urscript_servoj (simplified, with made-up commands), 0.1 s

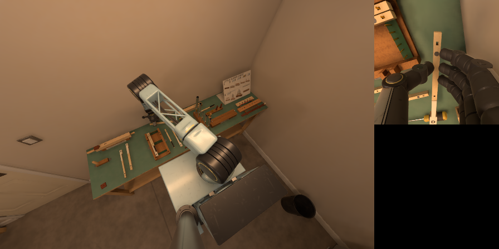R joints -18 81 -9 76 21 22 16, 776 142 86, 4 -1 -100, 95 -32 5, 7, tips 0 -17 176, 30 13 178, 0 13 178, -30 14 178. Torso joints 893. Base. Camera 0 173 1228, 45 -24 -86, -47 -88 0
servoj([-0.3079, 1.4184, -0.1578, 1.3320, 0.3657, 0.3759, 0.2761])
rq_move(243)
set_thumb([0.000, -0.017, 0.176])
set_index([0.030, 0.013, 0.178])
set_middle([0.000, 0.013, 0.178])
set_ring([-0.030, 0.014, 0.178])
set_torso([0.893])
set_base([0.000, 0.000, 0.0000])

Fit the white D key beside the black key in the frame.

servoj([-0.3560, 1.3865, -0.1938, 1.3797, 0.4304, 0.3905, 0.4067])
rq_move(255)
set_thumb([0.000, 0.002, 0.167])
set_index([0.030, 0.004, 0.174])
set_middle([0.000, 0.004, 0.174])
set_ring([-0.030, 0.004, 0.174])
set_base([0.000, 0.000, 0.0002])
